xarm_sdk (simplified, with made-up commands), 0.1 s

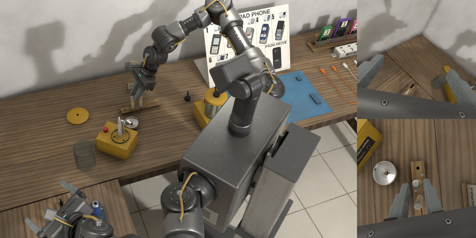R 564 -187 87, 21 38 -90, 88 -48 0, 24. L 335 471 413, 90 -16 -40, -8 -97 21, 110. Base. Camera -173 770 1405, 31 -56 -77, -84 -55 7
right.set_servo_cartesian([564.1, -187.4, 86.9, -179.9, -25.8, 61.2])
right.set_gripper_position(183)
left.set_servo_cartesian([335.2, 471.1, 413.1, 152.3, -63.2, 20.5])
left.set_gripper_position(850)
base.move(0.0, 0.0, 0.0)

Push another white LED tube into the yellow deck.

right.set_servo_cartesian([565.4, -185.4, 72.3, -180.0, -25.9, 61.3])
left.set_servo_cartesian([334.8, 470.8, 413.3, 152.3, -63.3, 20.5])
base.move(0.1, 0.0, 0.0)
